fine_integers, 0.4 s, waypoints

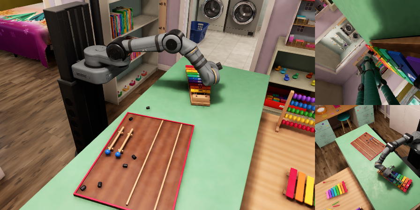R 584 340 87, -30 92 -25, 8 -24 -97, 16. Base. Camera 877 -885 665, -36 73 -58, 89 46 2
58411,33971,8678,-18075,-2960,2225,1560,0,0,0

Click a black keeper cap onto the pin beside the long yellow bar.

58411,33971,8278,-18115,-2927,2291,907,0,-60,-2
